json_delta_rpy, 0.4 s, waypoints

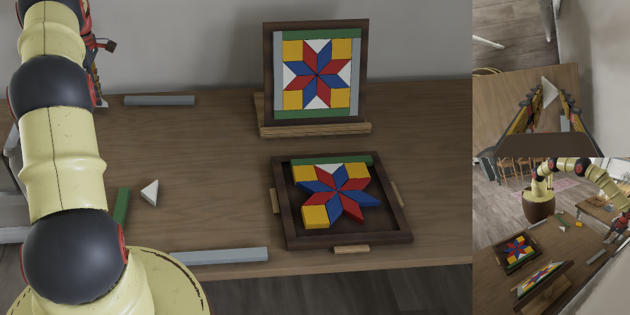R 823 152 57, 0 0 -100, 99 -10 0, 38. Base. Camera -317 -177 870, 72 -6 -70, -8 -100 0

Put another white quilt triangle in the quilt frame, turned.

{"arm": {"position": {"x": -30.6, "y": -41.2, "z": 29.6}, "rotation": {"roll": -0.2, "pitch": 0.3, "yaw": -6.4}, "grip": 0.24}, "base": {"forward": 0.0, "left": -0.1, "turn_left": 0.0}}
